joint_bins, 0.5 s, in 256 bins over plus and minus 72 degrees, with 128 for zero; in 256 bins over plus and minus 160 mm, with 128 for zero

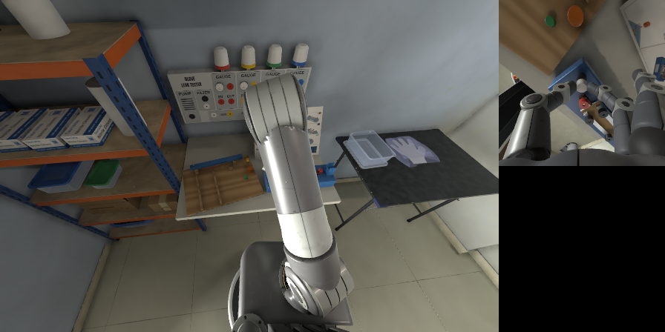R joints -32 36 -33 109 14 50 4, 575 53 962, 0 0 -100, 84 -55 0, 16, tips 0 -21 175, 30 97 176, 0 19 178, -30 95 175. Torso joints 820. Base. Camera 15 158 1682, 61 1 -79, 2 -100 0

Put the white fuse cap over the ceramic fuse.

129 130 129 128 130 126 128 3 128 128 128 128 128 128 128 128 128 128 128 128 128 128 128 128
